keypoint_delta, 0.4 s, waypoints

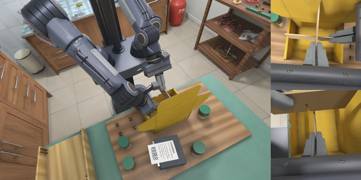R 29 557 296, 50 84 22, 40 0 -92, 2. L 62 494 351, 22 83 -51, -92 0 -40, 2. Base. Camera 719, -10 82 57, 99 12 0

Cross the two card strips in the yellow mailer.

R500547499501501496497501504 L501537491506501504497500500 B500500500
